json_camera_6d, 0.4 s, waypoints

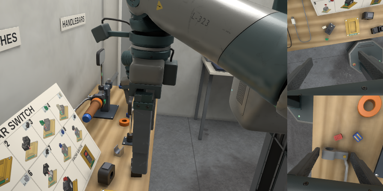R -18 60 1203, 15 88 44, -98 9 16, 86. L 1 87 451, -6 92 39, 11 -38 92, 128. Base. Camera 553, 6 -92 -39
{"right": {"position": [-0.018, 0.060, 1.203], "rotation": [-0.105, 0.457, -0.883, -0.983, 0.088, 0.163], "gripper": 0.086}, "left": {"position": [0.001, 0.087, 0.451], "rotation": [-0.992, -0.094, 0.079, 0.109, -0.380, 0.918], "gripper": 0.128}, "base": [0.000, 0.000, 0.000]}

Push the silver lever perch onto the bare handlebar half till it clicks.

{"right": {"position": [-0.018, 0.064, 1.205], "rotation": [-0.105, 0.455, -0.884, -0.981, 0.096, 0.166], "gripper": 0.046}, "left": {"position": [0.002, 0.087, 0.451], "rotation": [-0.992, -0.095, 0.079, 0.109, -0.380, 0.919], "gripper": 0.128}, "base": [0.000, 0.000, 0.000]}
